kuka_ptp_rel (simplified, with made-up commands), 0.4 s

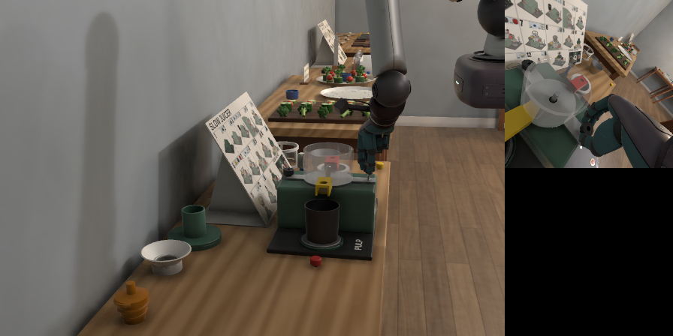R joints -15 57 18 126 94 -52 5, 344 51 160, 0 0 -100, 30 -95 0, 18, tips 16 29 124, 24 61 125, 6 64 125, -10 43 55, -22 42 51. Torso joints 840. Base. Camera 275 1449 603, 23 -92 -30, -97 -24 -3

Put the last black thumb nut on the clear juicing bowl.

PTP_REL {A1 2.54, A2 2.36, A3 1.52, A4 -5.01, A5 10.19, A6 -1.41, A7 0.32}
GRIP(2.8)
